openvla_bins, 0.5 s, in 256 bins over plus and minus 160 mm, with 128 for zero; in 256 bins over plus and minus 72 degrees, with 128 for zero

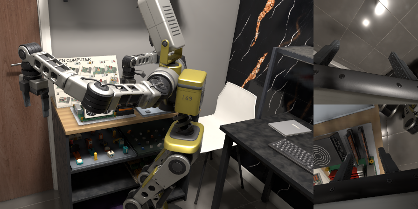R -167 -44 1690, -8 91 41, 45 40 -80, 55. L -442 14 1078, -7 91 41, 78 31 -54, 110. Base. Camera 798, 7 -91 -41

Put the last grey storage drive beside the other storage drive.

160 90 106 128 128 128 162 128 128 128 128 128 128 255 128 128 128
